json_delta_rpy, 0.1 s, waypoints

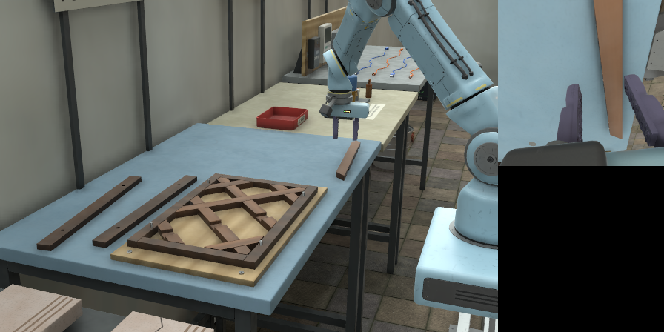R 467 -307 63, 0 0 -100, -100 -9 0, 40. Base. Camera 76 1297 530, 35 -88 -32, -93 -37 -1

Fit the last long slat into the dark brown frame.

{"arm": {"position": {"x": 0.0, "y": -1.7, "z": -1.7}, "rotation": {"roll": -0.4, "pitch": 0.0, "yaw": -0.3}}, "base": {"forward": 0.0, "left": -0.6, "turn_left": 0.0}}
